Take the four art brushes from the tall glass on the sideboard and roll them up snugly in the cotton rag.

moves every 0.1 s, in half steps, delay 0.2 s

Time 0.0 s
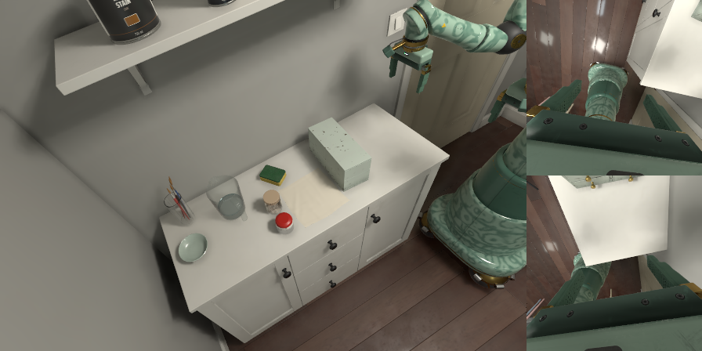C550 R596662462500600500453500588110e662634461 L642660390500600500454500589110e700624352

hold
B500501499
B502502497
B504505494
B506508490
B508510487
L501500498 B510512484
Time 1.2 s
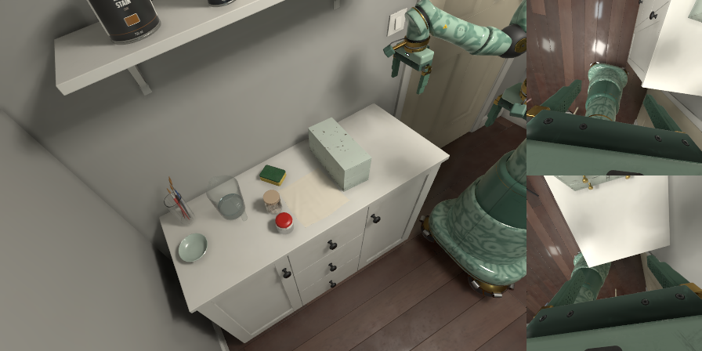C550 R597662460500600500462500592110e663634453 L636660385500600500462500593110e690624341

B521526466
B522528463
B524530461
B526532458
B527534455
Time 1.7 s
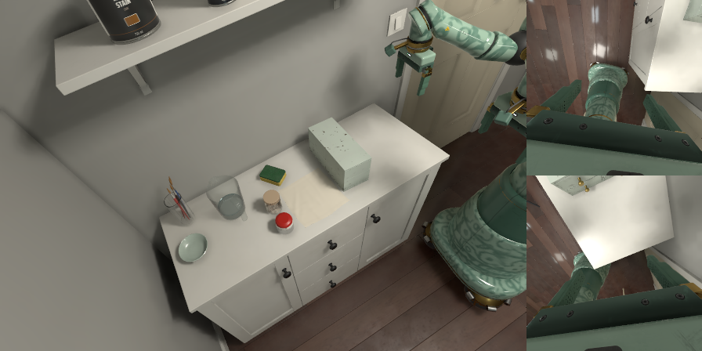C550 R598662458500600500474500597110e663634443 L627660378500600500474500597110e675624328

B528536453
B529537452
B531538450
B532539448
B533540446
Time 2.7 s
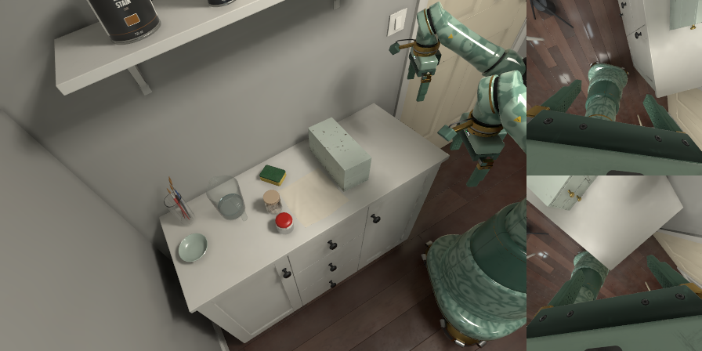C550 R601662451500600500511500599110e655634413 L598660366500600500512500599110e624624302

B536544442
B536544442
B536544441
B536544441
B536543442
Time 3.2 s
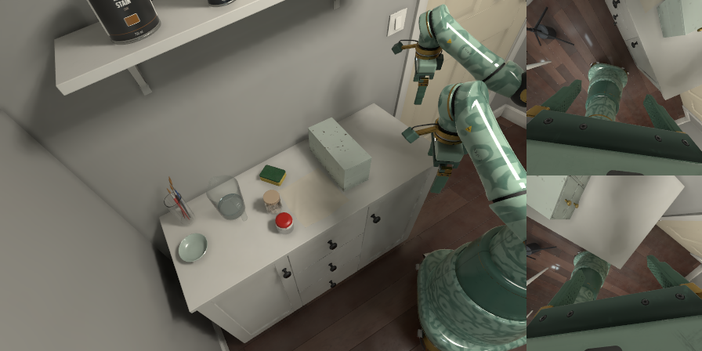C550 R601662447500600500532500595110e645634398 L580660364500600500533500594110e592624296

B535543443
B535542444
B534541445
B533541445
B532540447
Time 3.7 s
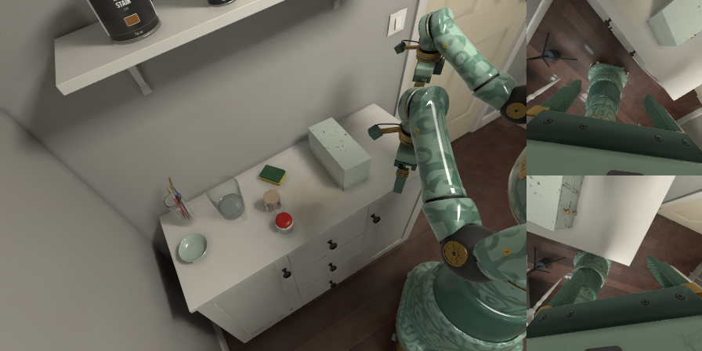C550 R600662443500600500551500586110e633634386 L562660366500600500552500586110e560624297

B532539448
B531538450
B529537452
B528535454
B527533456
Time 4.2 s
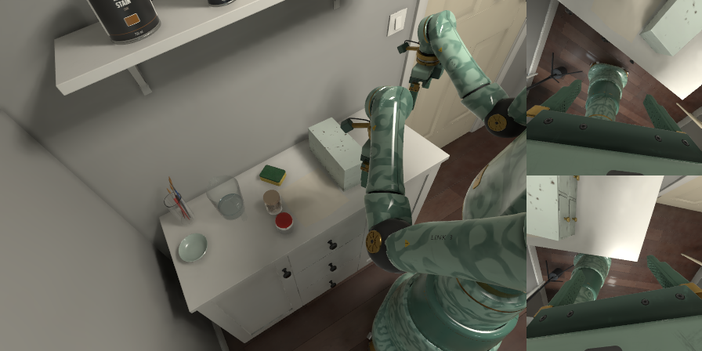C550 R598662440500600500567500575110e621634377 L547660371500600500567500574110e532624304

B525531459
B523530461
B522528463
B521526466
B519524469
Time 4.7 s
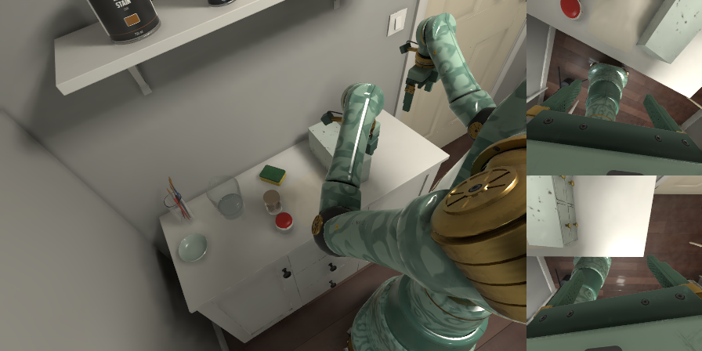C550 R597662437500600500577500564110e610634372 L536660377500600500577500563110e511624313

B517522472
B515519475
B513517478
B511515481
B509512484
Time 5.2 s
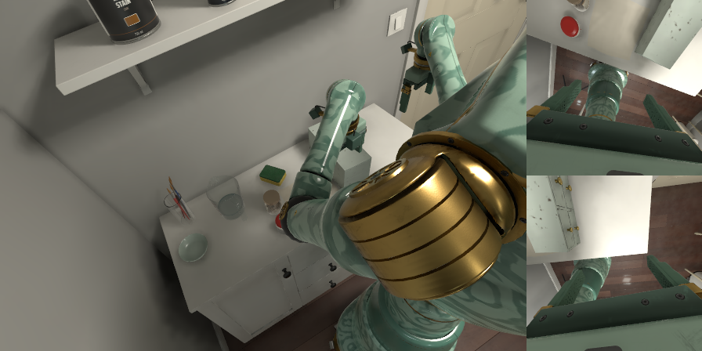C550 R596662436500600500583500556110e602634370 L529660382500600500583500555110e497624321

B507510487
B505507491
B504504494
hold
hold
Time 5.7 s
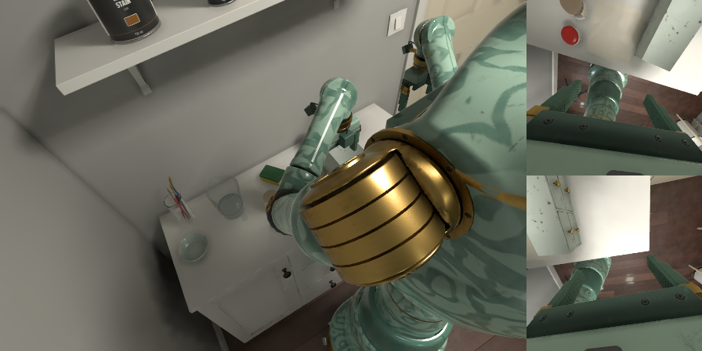C550 R595662435500600500585500552110e598634369 L526660385500600500586500552110e492624324

hold
hold
hold
hold
hold
hold
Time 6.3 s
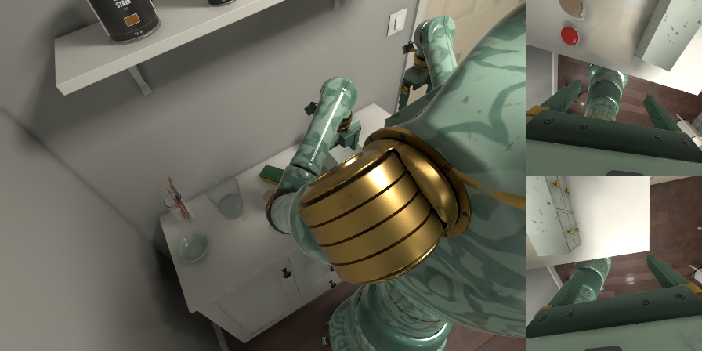C550 R595662435500600500585500552110e598634369 L526660385500600500586500552110e492624325

R504500498499498497500
R509504496500496493500
R515508495498492487500
R525512494495488481500
R531512491494484475500e511504497
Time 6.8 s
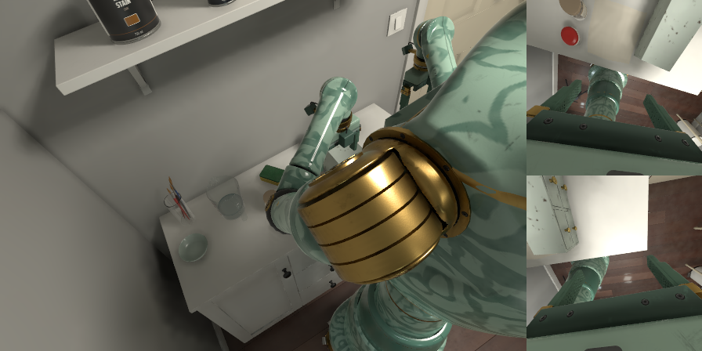C550 R597663435505600499584496555110e599635369 L526660385500600500586500552110e492624325

R538514488492480471500e518506494
R546514486490478466500e519506493
R553510486489474461500e519506493
R559506484486470454500e521508492
R565500486483466447500e524508491
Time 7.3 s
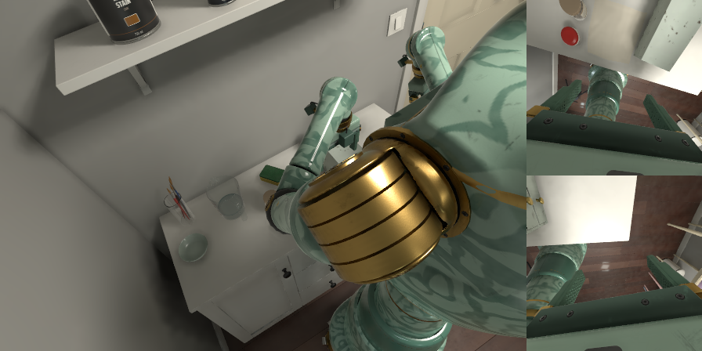C550 R608667432534594495568480570110e603636367 L526660385500600500586500552110e492624325

R568490488477462442500e527506491
R570478489474460435500e530506490
R570464493470458426500e533506487
R566442500465454415500e538506488
R556410515456448399500e546506490
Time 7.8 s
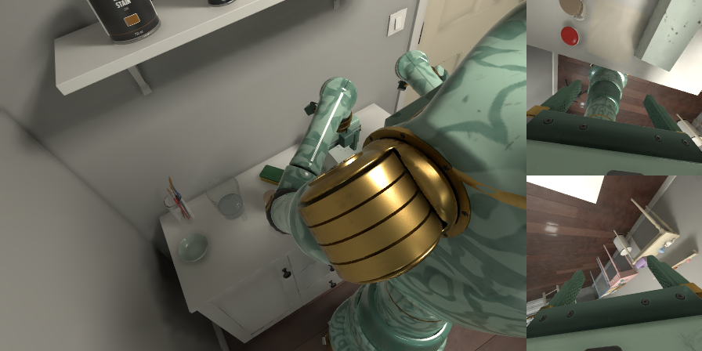C550 R626663429580560497524472593110e610638364 L526660385500600500586500552110e492624325

R530372535448444377500e556504496
R489350552449448368500e559500503
R448354559457458374500e557494511
R418372558467466384500e551492517
R397396554474470393500e547490519
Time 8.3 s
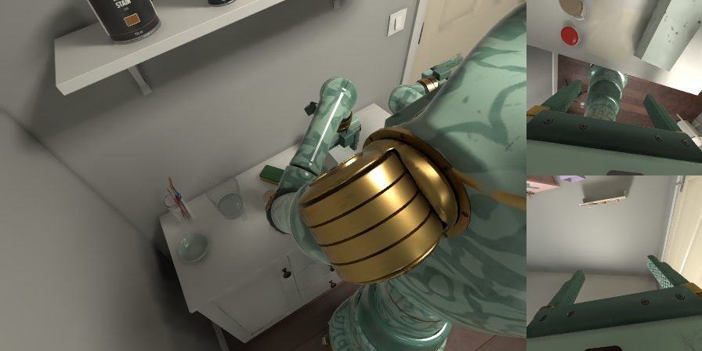C550 R628631439589468533473523594110e624638364 L527660385500600500586500552110e492624325

R379418548476474397500e546488521
R366442540479476396500e547484524
R356468532484478395500e547482524
R350496524486478396500e546482525
R350520516488480397500e543480529
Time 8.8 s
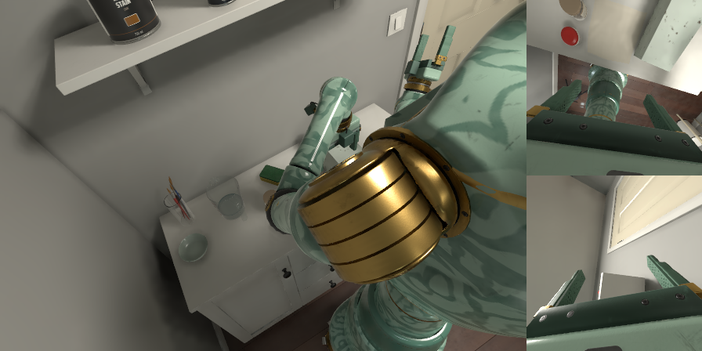C550 R596612451521422559497560580110e635635370 L526660385500600500586500552110e492624325

R357542509490480400500e542476530
R367558503491478403500
R380568502491478410500
R395572500490478419500
R407572495487476424500e522470541
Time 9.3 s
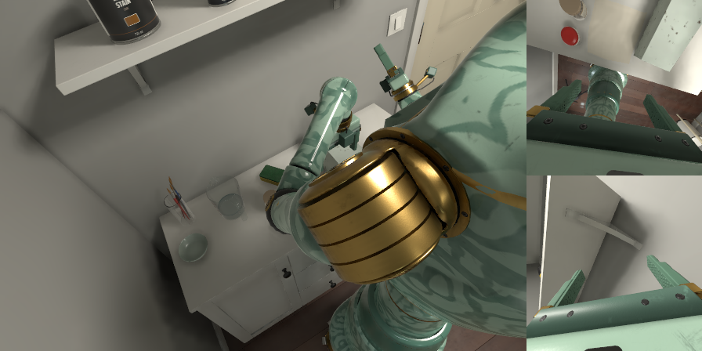C550 R560623453447443563536552578110e643630377 L526660385500600500586500552110e492624325

R418572488485474428500e521466546
R434572481486474431500e517466545
R448572473487472433500e515466542
R464572467488470434500e511464539
R480572460490470435500e511464539
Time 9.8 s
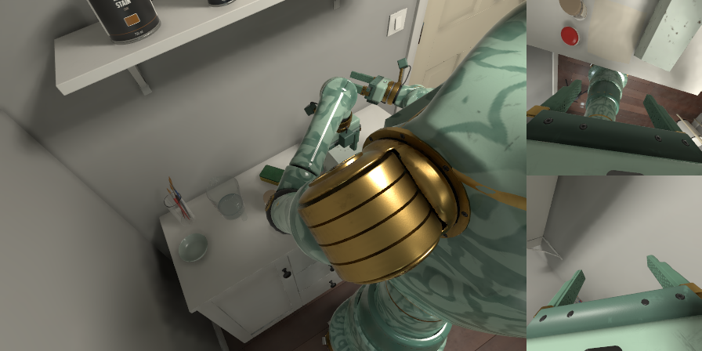C550 R540643449413496550546533583110e647622388 L526660385500600500586500552110e492624325

R495570455492470437500e509464538
R508566451494468436500e508464537
R519558449498464438500e505462538
R532552451501462440500e503462537
R543544456505462442500e501464533
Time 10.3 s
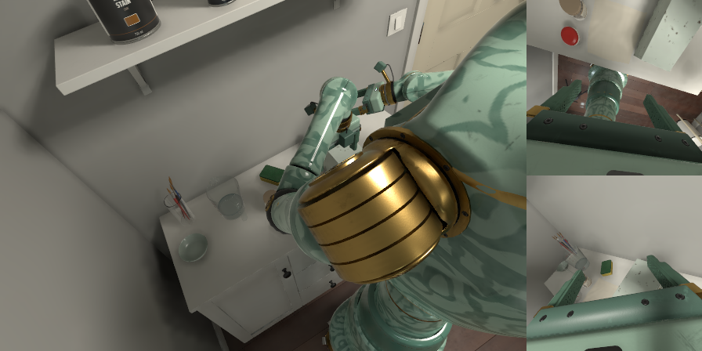C550 R539662438416549524534512593110e649614397 L526660385500600500586500552110e492624325

R551536463505462445500
R556528469506462448500
R562520475507462450500
R564514480507464453500
R564508487508466456500
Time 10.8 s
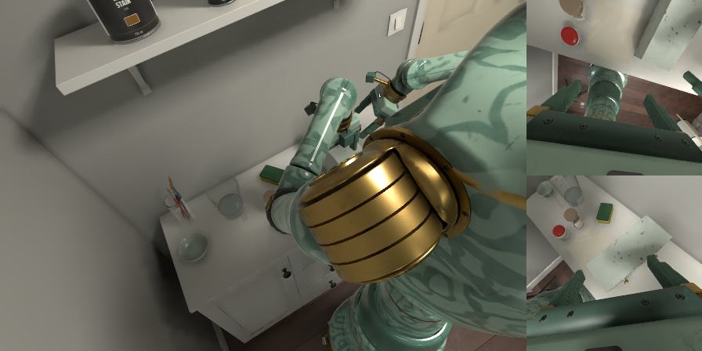C550 R553672428445583504502497600110e650605404 L526660385500600500586500552110e492624325

R563502492508468460500
R561496495506470464500
R557494499505474465500
R553492502504476470500
R546490502504478474500
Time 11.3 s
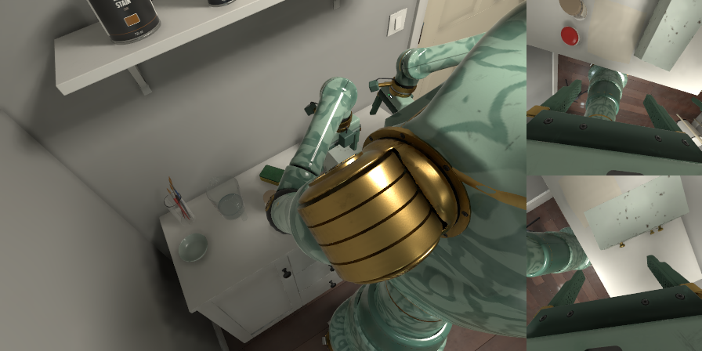C550 R570673427477597499472494596110e650598408 L526660385500600500586500552110e492624325

R540490503502482478500
R534490502501484482500e498482511
R527492502502488485500
R520492502502492489500
R513494501500494493500
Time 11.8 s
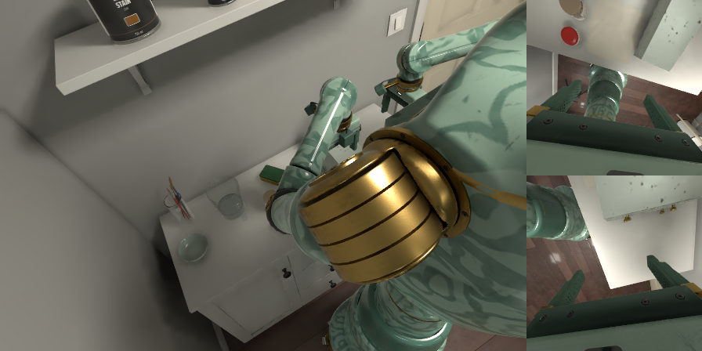C550 R581671427496600500455498590110e650594411 L526660385500600500586500552110e492624325

hold
hold
R500500500501500498500
hold
hold
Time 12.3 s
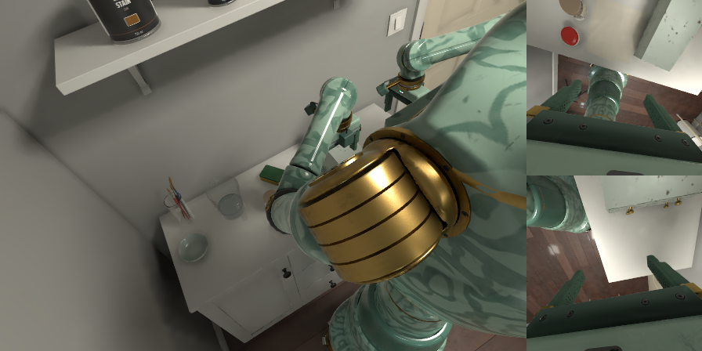C550 R583670428500600500453500588110e650593411 L526660385500600500586500552110e492624325

hold
R499498497
hold
R500498500e503504502 L500498500e494504506
R500498500e503508502 Le490508508
Re505510503 Le489510510
Re505508503 Le489508510
Re505510503 L501498498e487508511
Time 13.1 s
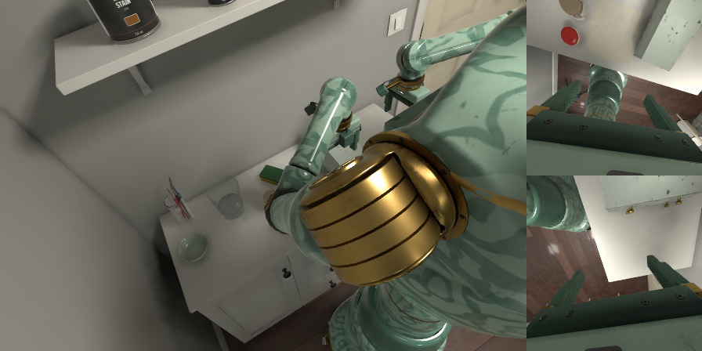C550 R582670428500600500453500588110e650595411 L526660385500600500586500552110e490626326

Re505512503 Le484508514
Re505514503 Le481508516
Re504516505 L500498500e479506520
Re506518506 Le476506520
Re506520506 Le475506522
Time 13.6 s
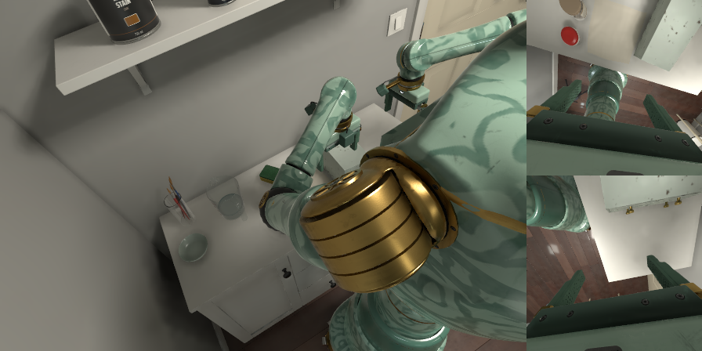C550 R582670428500600500453500588110e652598412 L527660385500600500586500552110e486628330

Re506520506 Le474504524
Re506522506 Le474502524
Re506522506 L500496500e474502524
R498498499e503524507 Le476500525
Re503524507 Le476500525
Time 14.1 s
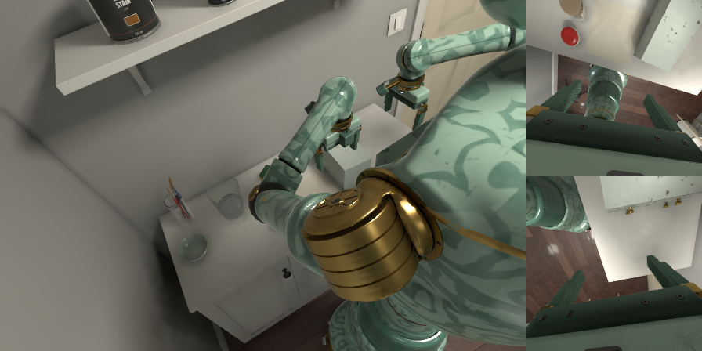C550 R583670428500600501453500588110e653604414 L526660385500600500586500552110e480629336

Re503522507 Le477500523
Re503522507 Le479500523
Re503522507 Le482500522
Re503524507 L501498498e482500522
Re503524507 Le482500522
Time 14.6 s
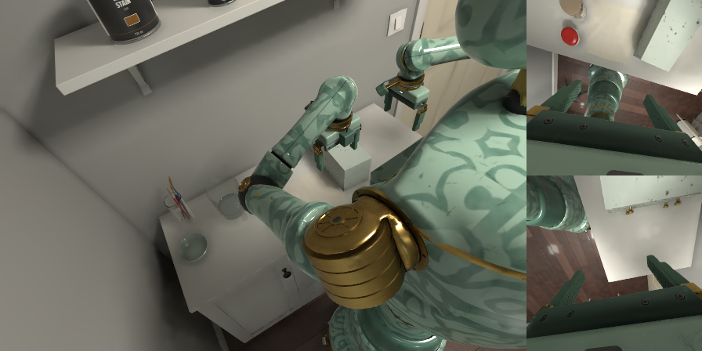C550 R582670428500600501453500588110e654610415 L526659385500600500586500552110e474629342

Re503524507 Le483500520
Re503524507 Le486500519
Re500524507 Le487500518
Re500522507 L501500498e487500518
Re500522507 Le488500516
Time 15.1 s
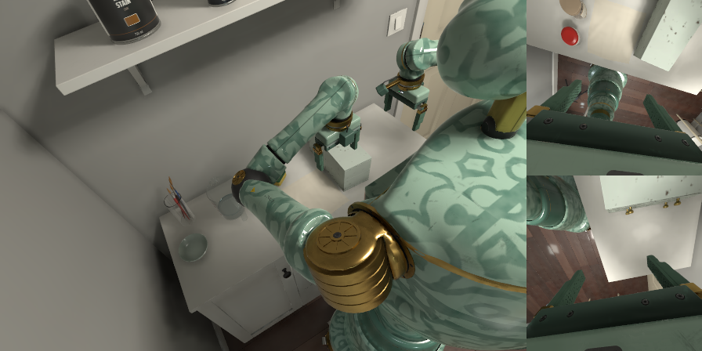C550 R582670428500600501453500588110e655616417 L526659385500600500586500552110e470629347

Re500524507 Le490502517
Re500524507 Le490502517
R499500497e499524509 Le490500517
Re499524509 Le491500515
Re498524508 L503500499e492502514
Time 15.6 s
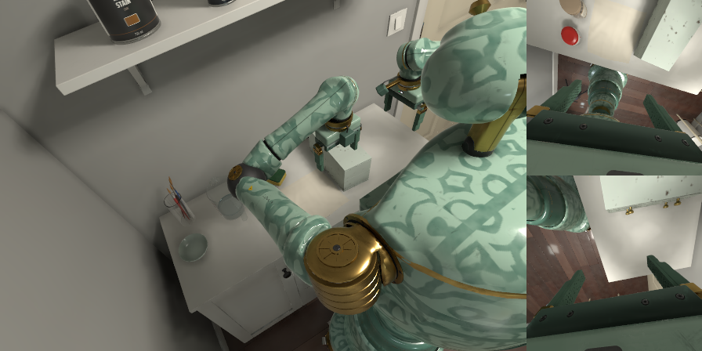C550 R583670428500600501453499588110e654622419 L526659385500600500586501552110e467629352

Re498522508 Le493502512
R500500500497500501500e498520508 L501500498e493502512
Re498522508 Le493502512
Re497522510 Le493502512
Re497522510 Le493502512
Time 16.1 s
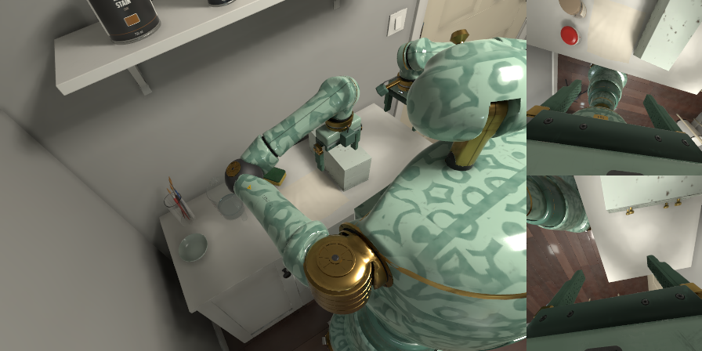C550 R582670428500600500453500588110e654628421 L526659385500600500585501552110e466630355

R501500498e495520509 Le495504509
Re496516507 Le496502507
Re497512505 L501500498e497502505
Re497512505 Le497504505
R498502499
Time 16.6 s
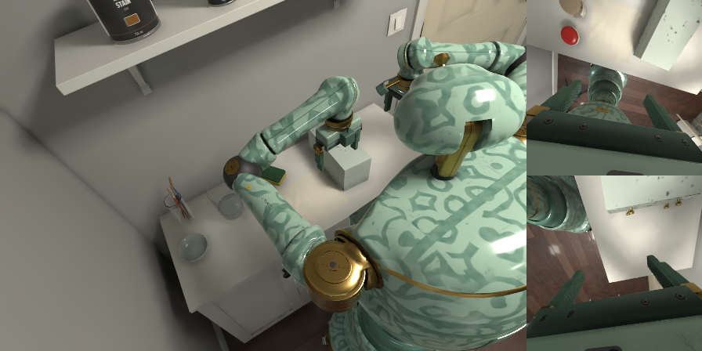C550 R583670428500600500453500588110e653633423 L526659385500600500585501552110e465630358

Re498508503 Le498504503
hold
Re499506502 Le497502501
L500500500
hold
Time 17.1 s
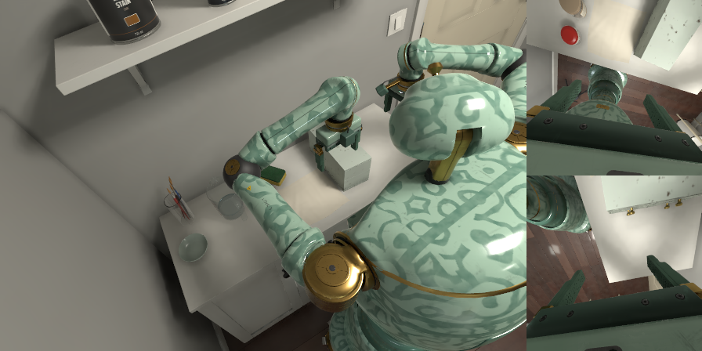C550 R582670428500600500453500588110e653634424 L526659385500600499585501552110e464630359

hold
R491504495499500502460 L456512499513502506460e463500473
R484508488 L411524500525502513460e428498442
R479508485501500503500 L389528498528502515460e416500423
R479508485500500504500 L389526498528502515500e421506417
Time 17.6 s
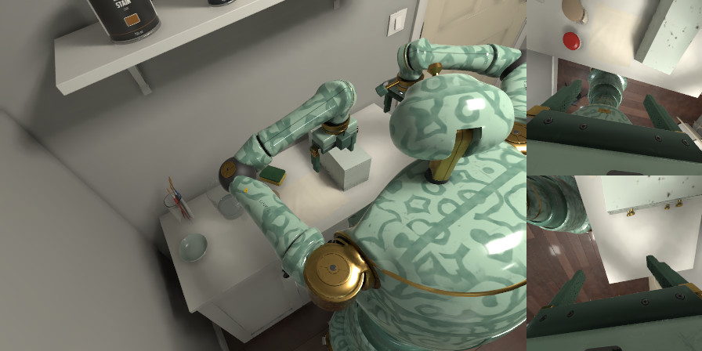C550 R581671427499600499453500588077e651635425 L518662385495600508586500551110e457630353

R482510487 L393526498528502515500e431516414
R482512487498500503500 L393526498529502518500e436534409
R479510488498500503500 L392526497529502518470e447560410
R481510486498500503500 L392526497530502516500e456582403
R481510486498500503500 L391526499530500516500e468592399
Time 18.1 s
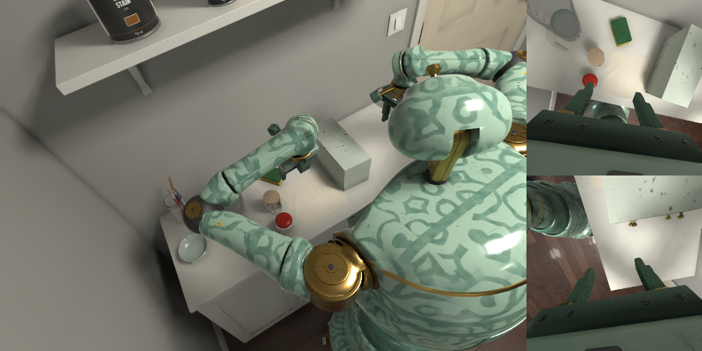C550 R576674423496600498453500588070e648637427 L489669385483592535587498549065e439638330

R479508488498500503500 L391526499529500518500e480592394
R481508486498500503500 L392526497527500517500
R481510486498500503500 L392524497530502516500e503574380
R482510487498500503500 L390522496530502516500e510556375
R481508486498500503500 L390522496529500518500e512526376
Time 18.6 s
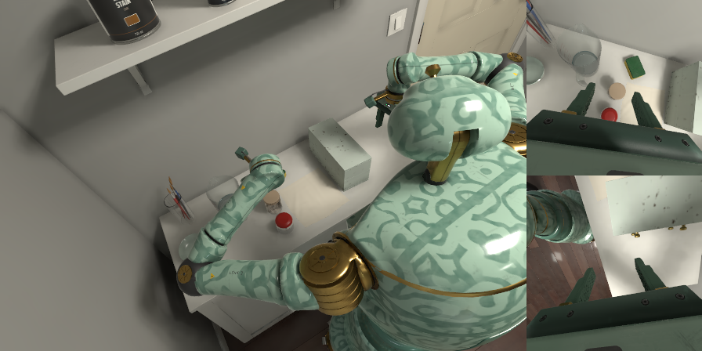C550 R570677420493600496453500588070e644639429 L461676385473577557589497546065e434660301

R481508489500500504500 L392522497531500519500
R482510487498500503500 L392522497532502517500
R481510486498500503500 L393522496532502517500
R479508488498500503500 L393520496530502516500
R479510488498500503500 L393520496530502516500
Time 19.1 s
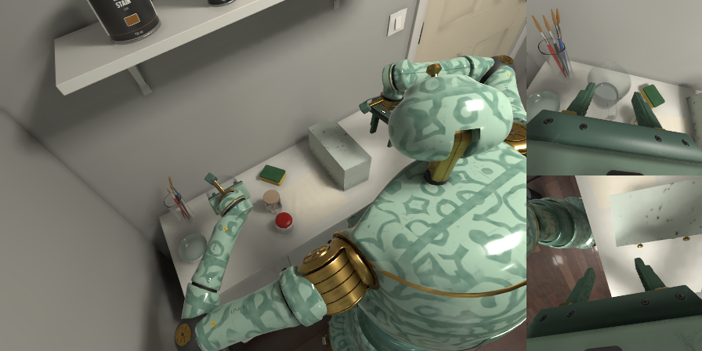C550 R565679416490599495453500588070e641641430 L432682385464555576590498544065e437659273

R482510487498500503500 L391520495531502514500
R482510487500500504500 L394522494531502514500
R481508486500500504500 L394522494531502514500
R481508486498500503500 L392524493531502514500
R482508487498500503500 L399524490529500513500
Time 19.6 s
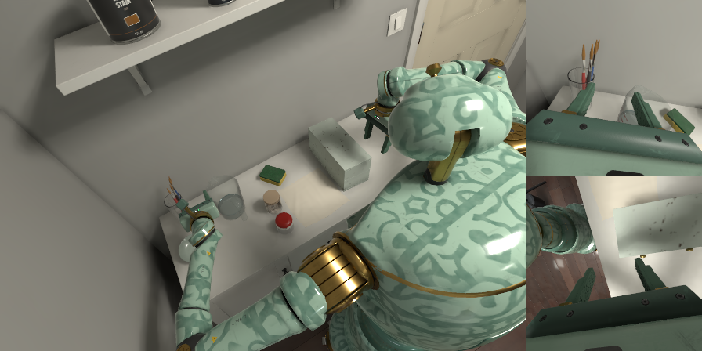C550 R560682413486599494453499588070e636644431 L405687384461527588591499541065e440661265

R488506493 L435518491518498509500
R497502498499500502500
hold
hold
L490506524
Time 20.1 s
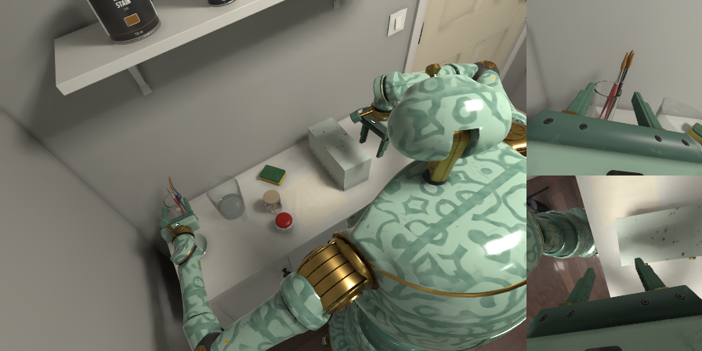C550 R557683412485599492453500588070e635645432 L391690383460512591592501540065e444673269

L481510547
L478508555501500498500
L481504551
L482500545
L482500541
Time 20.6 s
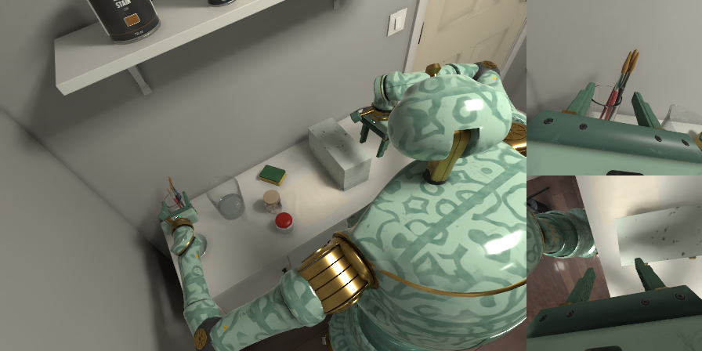C550 R557683412485599492453500588070e635645432 L387692393460512591592500540065e441674280

L483500536
L485500533
L490500520
hold
L501498498
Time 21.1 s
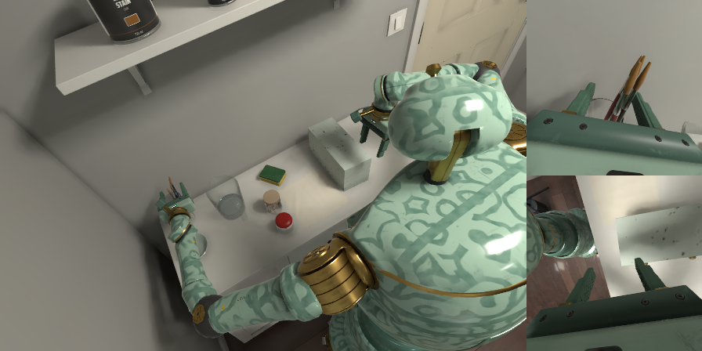C550 R557683412485599492453500588070e635645432 L383692403460512591592499540065e439673290

hold
L501498498500500500460
L502500501500500500460
L500498500500500500460
L500498500500500500475
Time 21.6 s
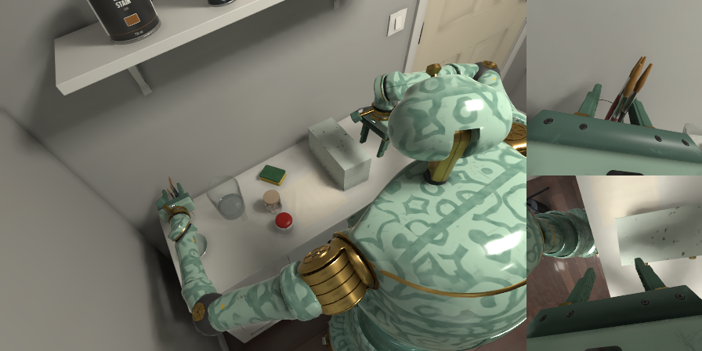C550 R557683412485599492453500588070e635645432 L383692403460512591591499540025e439673290

hold
hold
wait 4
L501498498
L499480497
L499458495
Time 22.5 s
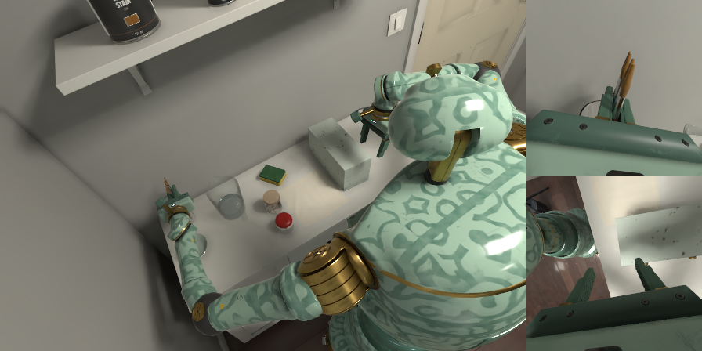C550 R557683412485599492453500588070e635645432 L383692403460512591591500540008e439673290

L499442495
L500436496
L499428497
L499420497
L499410497
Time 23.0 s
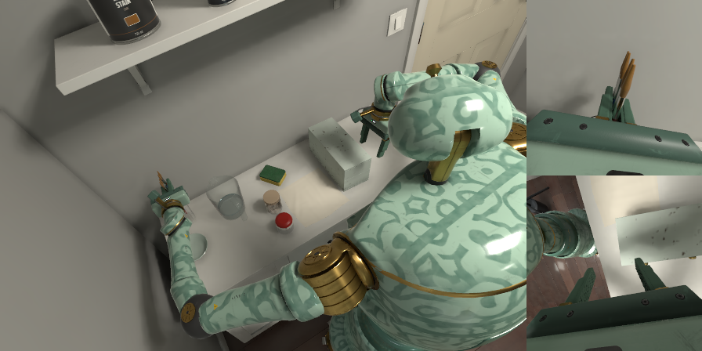C550 R557683412485599492453500588070e635645432 L382678402460512591591499541008e435662287

L502404497
L502402497
L499410497
L499440497
hold
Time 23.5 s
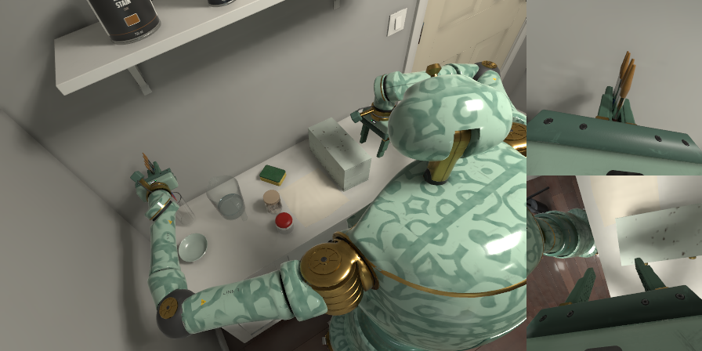C550 R557683412485599492453500588070e635645432 L382654401460512591591499541008e431643284

hold
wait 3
L503498499
L502496501
hold
hold
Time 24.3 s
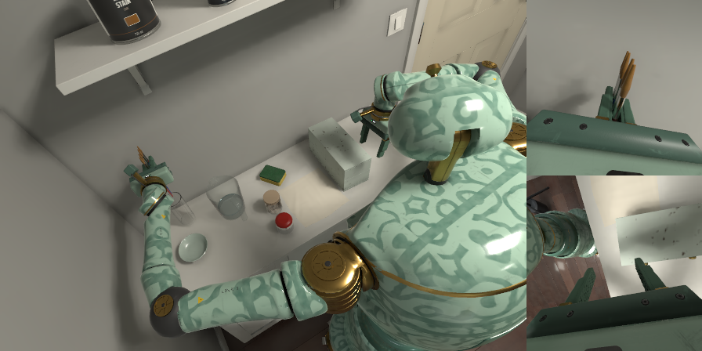C550 R557683412485599492453500588070e635645432 L382651401460513591591499541008e431641284

hold
L537504501490510505500
L572508504479520508500e501442487
Re502500501 L588510502471524508500e504426486
Re502500501 L588512502470524510500e507428492
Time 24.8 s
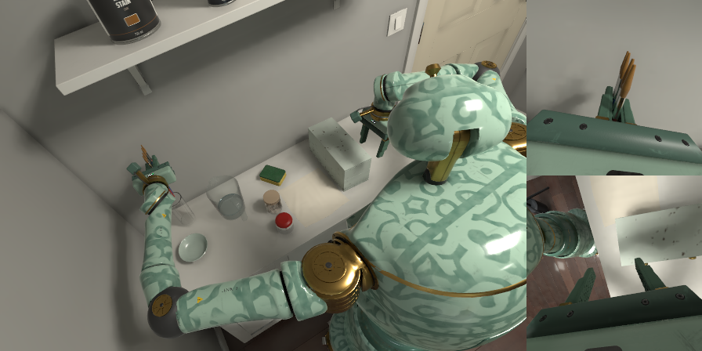C550 R557683412485599492453500588070e635645432 L389652402466518592594505534008e431636283

L586516501470524510500e509440496
L586514501469524509500e507456500
L587514499469526509500e503478502
L589514500470526510500e502490501
L589512500470526510500e499496509
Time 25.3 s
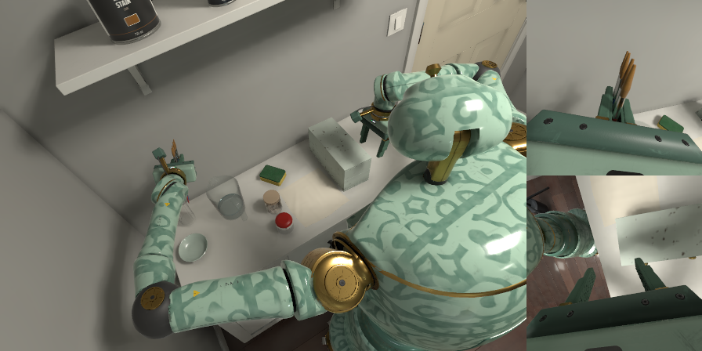C550 R557683412485599492453500588070e635645432 L411655402482540590598519510008e433624281

L589512500470524510500e499492513
L589512500471524508500
L587510499471524508500
R501500498 L584512497470526510500
L584512497470526510500
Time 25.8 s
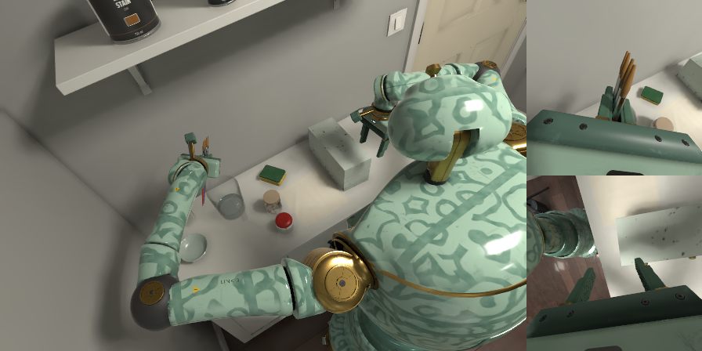C550 R557683412485599492453500588070e635645432 L433658401497560580595527483008e433620285

L584512497471524508500
L585512498471524508500e512454549
L585518498471524508500
L587528499471524508500
L591538501471524508500
